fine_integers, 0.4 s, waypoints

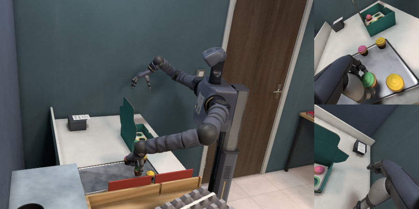R 466 -308 316, 0 0 -100, 100 0 0, 96, tips 15 -12 123, 21 106 124, 4 106 125, -13 107 122, -28 104 102. L 478 329 70, -17 -6 -98, -43 90 2, 26, tips 15 -18 124, 15 -74 125, 6 -43 70, -10 -40 62, -21 -39 56. Base. Camera 567 1614 932, -11 -93 -36, -99 8 10
46581,-30768,31595,-22223,-22204,24,9600,1494,-1204,12306,2112,10564,12424,394,10632,12532,-1255,10668,12163,-2816,10435,10223,47781,32854,6979,6482,-28928,333,2562,1522,-1822,12406,1504,-7434,12545,641,-4335,6993,-980,-4015,6217,-2145,-3931,5607,0,0,0

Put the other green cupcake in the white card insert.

46563,-30829,31596,-22222,-22204,10,9600,1492,-1200,12307,2112,10562,12425,393,10631,12533,-1256,10666,12164,-2816,10434,10224,44063,23702,10471,6807,-28744,-637,1016,1531,-2217,12352,1515,-6978,12474,640,-4330,6879,-993,-4038,6180,-2134,-3932,5564,-16,0,-6
